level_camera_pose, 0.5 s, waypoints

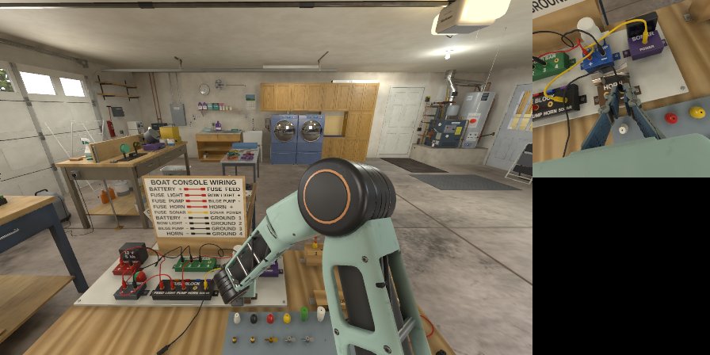R -78 605 508, 1 79 62, 100 -1 -1, 11. Base. Camera 681, 0 34 94, 100 0 0
R480651377501579562600499499011 B500500500

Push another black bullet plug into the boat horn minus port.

R480656377501579561600499499000
